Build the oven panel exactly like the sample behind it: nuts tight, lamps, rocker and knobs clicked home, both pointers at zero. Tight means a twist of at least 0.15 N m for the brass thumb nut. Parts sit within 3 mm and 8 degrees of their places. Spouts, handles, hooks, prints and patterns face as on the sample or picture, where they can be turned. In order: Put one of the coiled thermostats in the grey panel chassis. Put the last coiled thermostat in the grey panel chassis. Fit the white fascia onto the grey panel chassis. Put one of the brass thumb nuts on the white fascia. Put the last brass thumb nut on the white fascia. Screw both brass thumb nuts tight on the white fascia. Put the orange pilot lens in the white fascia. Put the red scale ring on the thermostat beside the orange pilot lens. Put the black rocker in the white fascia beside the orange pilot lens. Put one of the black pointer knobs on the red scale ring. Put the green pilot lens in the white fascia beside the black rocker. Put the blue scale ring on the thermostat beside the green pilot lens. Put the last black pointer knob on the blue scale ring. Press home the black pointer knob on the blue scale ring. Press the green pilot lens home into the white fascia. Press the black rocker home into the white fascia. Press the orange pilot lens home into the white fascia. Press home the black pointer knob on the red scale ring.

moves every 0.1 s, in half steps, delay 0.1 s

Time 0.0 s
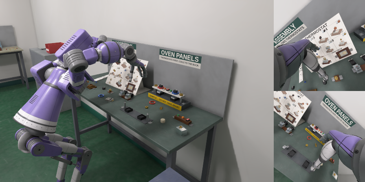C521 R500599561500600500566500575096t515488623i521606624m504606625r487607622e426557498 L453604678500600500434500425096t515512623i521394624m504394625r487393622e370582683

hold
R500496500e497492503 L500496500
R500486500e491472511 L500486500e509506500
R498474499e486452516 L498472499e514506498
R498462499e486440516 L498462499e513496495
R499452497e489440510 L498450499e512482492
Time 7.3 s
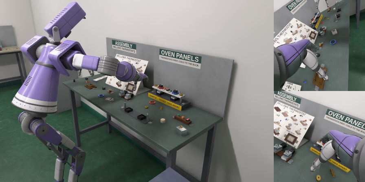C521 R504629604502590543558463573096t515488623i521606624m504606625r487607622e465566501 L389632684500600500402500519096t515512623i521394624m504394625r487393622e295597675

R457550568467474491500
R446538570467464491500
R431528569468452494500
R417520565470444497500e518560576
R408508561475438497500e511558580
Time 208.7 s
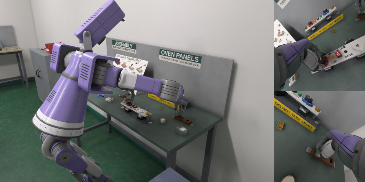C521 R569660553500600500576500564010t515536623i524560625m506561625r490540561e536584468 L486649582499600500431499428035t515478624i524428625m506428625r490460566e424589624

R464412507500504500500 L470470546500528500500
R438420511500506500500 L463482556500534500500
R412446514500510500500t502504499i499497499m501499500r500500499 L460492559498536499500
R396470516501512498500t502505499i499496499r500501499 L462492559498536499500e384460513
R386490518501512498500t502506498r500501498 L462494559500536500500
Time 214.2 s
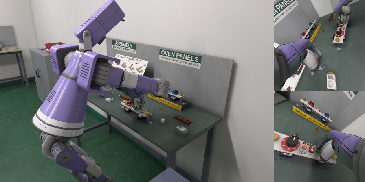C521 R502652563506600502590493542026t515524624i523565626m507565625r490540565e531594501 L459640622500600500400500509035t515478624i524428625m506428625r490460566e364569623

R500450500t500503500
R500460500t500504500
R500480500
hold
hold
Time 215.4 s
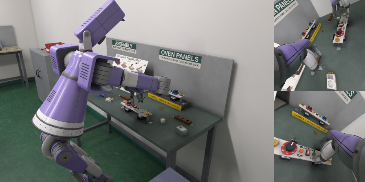C521 R502643563507600502590493542039t515514627i522584628m506551611r490540566e532591501 L459640622500600500400500509035t515478624i524428625m506428625r490460566e364569623

Rm501500487
Rt500497499m501500493
hold
B500501500
B500503500
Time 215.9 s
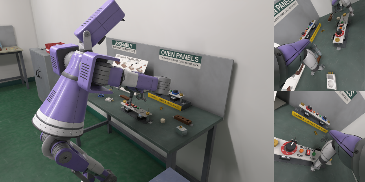C521 R502643563507600502590493542072t515488623i516605624m506544575r490540566e532591501 L459640622500600500400500509035t515478624i524428625m506428625r490460566e364569623

B500505500
B500508500
B500512500
B500515500
B500518500
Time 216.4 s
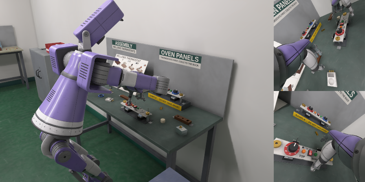C521 R500643565506600502590493542072t515488623i516605624m506544574r490540566e530591504 L457640624500600500400500509035t515478624i524428625m506428625r490460566e362569625

B500520500
B500523500
B499525500
B499527500
B500530500
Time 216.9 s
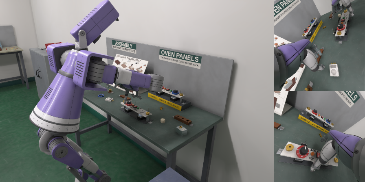C521 R493643573506600502590493542072t515488623i516605624m506544574r490540566e523591512 L450640633500600500400500509035t515478624i524428625m506428625r490460566e355569634

B500532500
B500534500
B500536500
B500537500
B499539500
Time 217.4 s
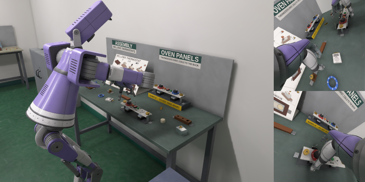C521 R482643586507600502590493542072t515488623i516605624m506544574r490540566e512591525 L439640646500600500400500509035t515478624i524428625m506428625r490460566e345569646

B499539500
B500540500
B500542500
B500543501
B499543501
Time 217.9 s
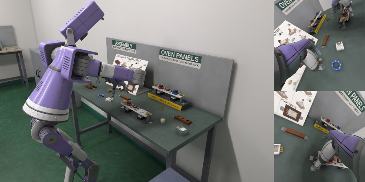C521 R469643602506600502590493542072t515488623i516605624m506544574r490540566e499591540 L426640661500600500400500509035t515478624i524428625m506428625r490460566e332569662

B499542500
B500542500
B500542500
B500541500
B499541500
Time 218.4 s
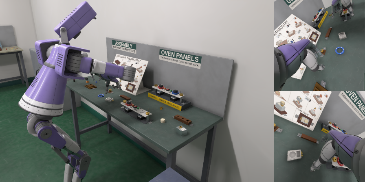C521 R455643619507600502590493542072t515488623i516605624m506544574r490540566e485591557 L412640678500600500400500509035t515478624i524428625m506428625r490460566e317569679

B500540500
B500538500
L500500500 B500536500
B499535500
B499534500
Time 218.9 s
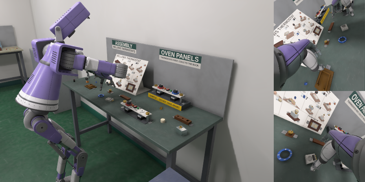C521 R442643634507600502590493542072t515488623i516605624m506544574r490540566e472591572 L399640693500600500400500509035t515478624i524428625m506428625r490460566e304569694

B500531500
B500529500
B500526500
B500524500
B500522500
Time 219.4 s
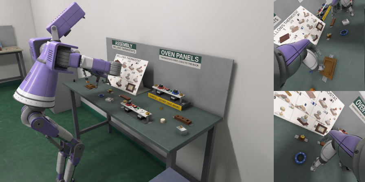C521 R432643645507600502590493542072t515488623i516605624m506544574r490540566e462591584 L389640704500600500400500509035t515478624i524428625m506428625r490460566e294569706

B500519500
B500517500
B500514500
B499511500
B499507500
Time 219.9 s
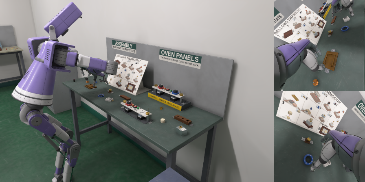C521 R425643653507600502590493542072t515488623i516605624m506544574r490540566e456591592 L382640713500600500400500509035t515478624i524428625m506428625r490460566e288569713

B500504500
hold
hold
hold
hold
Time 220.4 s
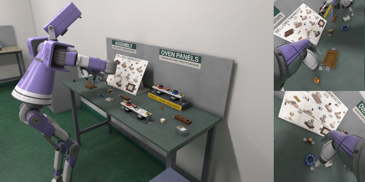C521 R424643655506600502590493542072t515488623i516605624m506544574r490540566e454591593 L381640714500600500400500509035t515478624i524428625m506428625r490460566e286569715

R501512498t500509501i499497501
R502528496499500502500t500514501i499491501
R502554492497500505500t500515499i499489501
R502570490498500508500t500512494i500488500
R503574488499500506500t500509491i500488491e494528480
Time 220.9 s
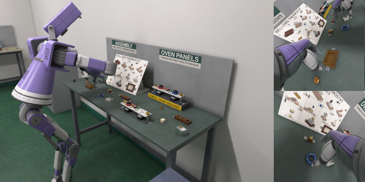C521 R424649654505600501591495542055t515501624i515597625m506544574r490540566e454593592 L381640714500600500400500509035t515478624i524428625m506428625r490460566e286569715

R502564490500500504500t500504494i500489488e496520485
R501546494500500504500t500503494i500495492
R500532496498500504500t500502497i500500501
R499516497t500507496i500497502m500500499r500500499
R500506500t498501498i500498497m500499500r500500501
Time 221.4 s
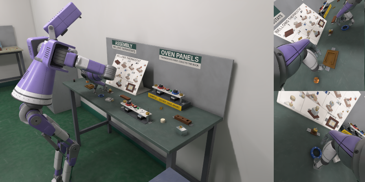C521 R424663652500600500591499542039t515510615i515583615m506544574r490540566e452599588 L381640714500600500400500509035t515478624i524428625m506428625r490460566e286569715

R500502500t500499499
Rr500500501
Rt501499500i500501499
hold
Rm500501500
R502504501
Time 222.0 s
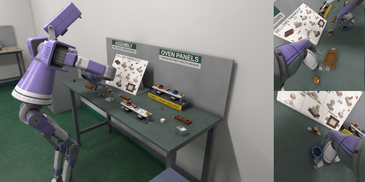C521 R424664652500600500591500542036t515511612i515582613m506543574r490540566e452600588 L381640714500600500400500509035t515478624i524428625m506428625r490460566e286569715

R503510499
R501518498
R500522500
R500520500
R500512500
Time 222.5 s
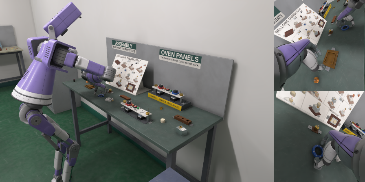C521 R425667652500600500591500542036t515512612i515582613m506544574r490540566e452601587 L381640714500600500400500509035t515478624i524428625m506428625r490460566e286569715

R500506500
hold
R500502500
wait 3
R500502500t501505494i501495494
R500506500t502511494i502489494
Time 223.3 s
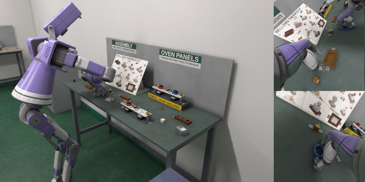C521 R425669652500600500591500542036t515512612i515582613m506544574r490540566e451602587 L381640714500600500400500509035t515478624i524428625m506428625r490460566e286569715

R500508500t500502500i500498500
R500506500t500503500i500498500m500500498r500500498
Rm500500497r500500497
Rt500504498i501496497m500500497
Rt500504499m500500497r500500497
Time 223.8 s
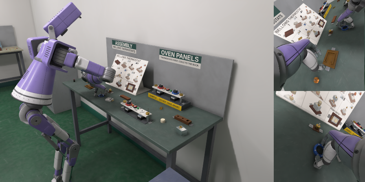C521 R425670652500600500591500542029t516516609i516577609m506544573r490540565e451602587 L381640714500600500400500509035t515478624i524428625m506428625r490460566e286569715

Rt500505499i500495499m500500497r500500497
Ri501495499m500500497
Rt501507497i501493497m500500497r500501497
Rt501508498i501492497m500500497 L499500502t500502500i500498500m500498500
R500496500t501509497i501492497m500500497r500501498 L497502516
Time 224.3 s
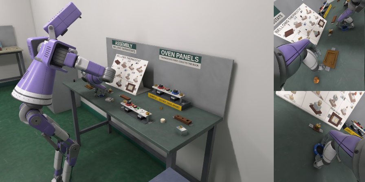C521 R425671652500600500591500542028t516517608i516577608m506544568r490540561e451603587 L381640714500600500400500509035t515478624i524428625m506428625r490460566e286569715

R500490500t501511497i502490497m500500497r500501498 L492502536
R500480500i502489497e506486501 L485504566
R500468500e510480502 L480506590
R503438499t500510498m500501498r500501498e515468500 L476508605
R505410494e520458494 L476508610
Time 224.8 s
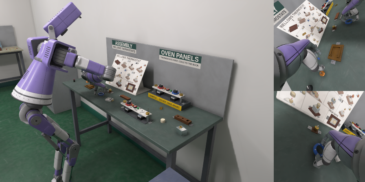C521 R425665651500600500591500542027t517518607i516577608m506544564r490542558e452600587 L378641729500600500400500509039t515480624i524426625m506426625r490460566e286569714

R518398480500502500500e526446477 L476506610
R533408462500504500500e526446453 L477510606
R551436442500508500500e524454425 L477518602
R562462427500508500500e517460400 L479530598
R569486417499510502500e508466383 L483554576
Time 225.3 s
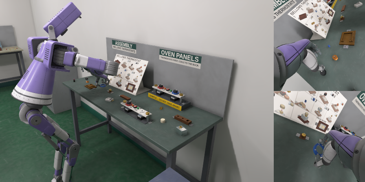C521 R433644642500600500592500539028t517518607i516577608m506545563r490543556e458588578 L371644756500600499400500509039t515480624i524426625m506426625r490460566e292570717

R570496415500510500500e496468379 L491568549
R570500415498510499500 L496564522
R572500415498510499500 L498548510
R572500415500510500500 L499526502
R571500414500510500500 L500512500
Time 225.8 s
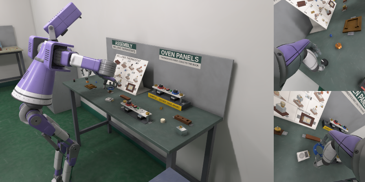C521 R449643623500600500595500532028t517518607i517577608m506545563r490543556e457580548 L369657765500600499400500509039t515480624i524426625m506426625r490460566e303578720

R572500416500510500500
R572500415500510500500
R572500416500508500500
R572500416501510498500
R570500415500510500500
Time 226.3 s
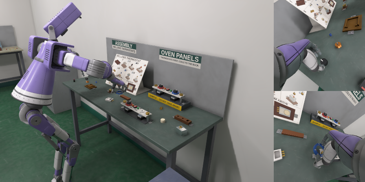C521 R468643602500600500597500524028t517518607i517577608m506545563r490543556e445573523 L369659765500600500400500509039t515480624i524426625m506426625r490460566e303578720

R571500414500510500500
R572498415500510500500
R572500416499510497500
R571500418499510497500
R570500415500510500500
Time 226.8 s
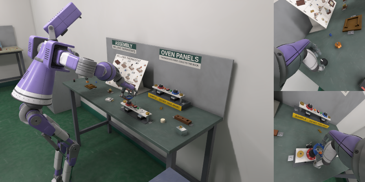C521 R488643578500600500599500515028t517518607i517577608m506545563r490543556e434568511 L369659765500600500400500509039t515480624i524426625m506426625r490460566e303578720

R572500415500510500500e481498484 Le502500501
R570502415500510500500
R565514426501508498500
R552530436500506500500 L500502500
R530536463498504499500
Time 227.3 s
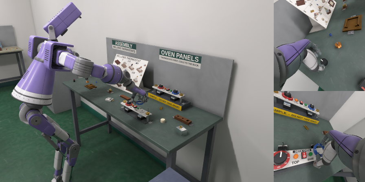C521 R506645558500600501600500506028t517518607i517577608m506545563r490543556e431567508 L369659765500600500400500509039t515480624i524426625m506426625r490460566e303578720

R513534486
R503524499
R500512500
R499506502
hold
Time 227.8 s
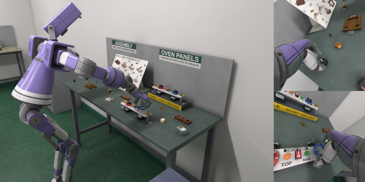C521 R509651555500600500600500505028t517518607i517577608m506545563r490543556e433569510 L369659765500600500400500509039t515480624i524426625m506426625r490460566e303578720

R500502500
hold
hold
R498508499499496502500
R496516498496492505500
R496520498
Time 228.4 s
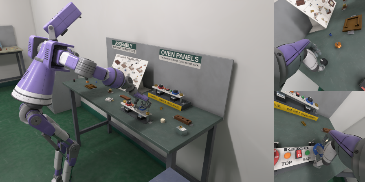C521 R509652555500600500600500506028t517518607i517577608m506545563r490543556e433569510 L369659765500600500400500509039t515480624i524426625m506426625r490460566e303578720

R498516499
R500514500
R499510502
R499510502
R500508500
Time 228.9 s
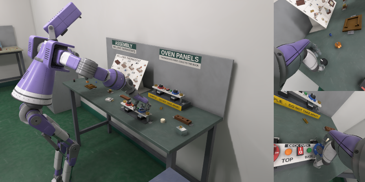C521 R508656555498600498600502509028t517518607i516577608m506545563r490543556e435570512 L369659765500600500400500509039t515480624i524426625m506426625r490460566e303578720

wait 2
R500502500
hold
Rt500508499i501492498
R500500500t500503499i500497499 L501506498
R500498500t500499500i500501500 L501512498
R500494500i500501500 L501520498
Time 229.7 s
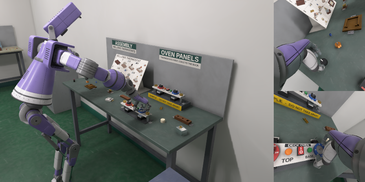C521 R509657555498600498600502509028t516518607i516577608m506545563r490543556e435570512 L369659765500600500400500509039t515480624i524426625m506426625r490460566e303578720

R500490500t500498501i500502501 L500524500
R500490500t499497502i499502503 L500522500
R500490500500498500500t498494507i499505508m500499502r500499502 L502514501
Rt499493508i500505508m500499505r500499505 L500508500
Ri500504506m500500506r500499505 L500504500
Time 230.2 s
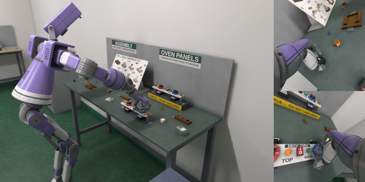C521 R508655554498600498600502509034t516514610i515581612m506545563r490543556e434569511 L369664765500600500400500509039t515480624i524426625m506426625r490460566e305581720

Rm500500506r500499506
Rm500500506r500499505
Rm500499505r500499504
Ri499500500
Rm500500502r500500501 Lt500498500i500502500m500502500
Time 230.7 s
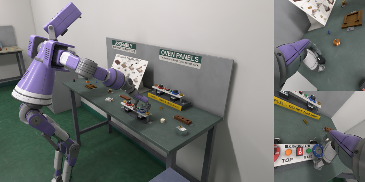C521 R508655555498600498600502510041t515509616i515585617m506544572r490541565e434569511 L369665765500600500400500509039t515480624i524426625m506426625r490460566e305581720

Rm500500501r500500501 Lt500492500i500508500m500508500
Lt500498500i500503500m500502500
Lt500494500i500502500m500502500r500500499
Lt500501500i500501500m500501500r500500501
Lt500497500i500504500m500504500
Lt500497500i500504500m500504500r500500501
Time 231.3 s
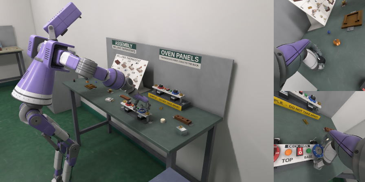C521 R508655555498600498600502510041t515509616i515585617m506544574r490540566e434569511 L369665765500600500400500509029t515474624i524431625m506430625r490460565e305581720

Li500505500m500504500
Lt500499500i500501500m500501500
Lt501491498i499504499m500504499r500500498
Lt501483495i499507497m500507497r500500497
Ri501499500 Lt502481494i499509497m500508496
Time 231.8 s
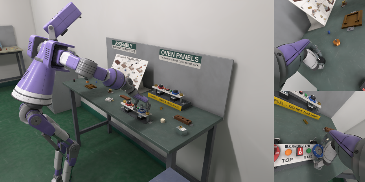C521 R508655555498600498600502510041t515509616i515585617m506544574r490540566e434569511 L369664765500600500400500509025t515474624i524434625m506434625r490460566e305581720

R500500500 L500498500t501481494i499510497m500510496r500500497
R500496500 L500492500t501482495r500500497
R500488500 L500480500
R500468500 L500458500m500509497r500500497
R500452500 L497436497
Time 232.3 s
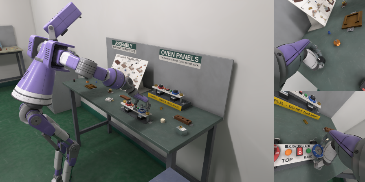C521 R508654554498600498600502510040t515509616i516584617m506544574r490540566e434569511 L369663765500600500400500509022t515472624i524435625m506435625r490460561e304581720

R500450500i499501500 L484418486r500499497
R500460500 L468412474e432454484
R500474500 L449428459
R500486500 L432452447t502482495r500499498
L426478441
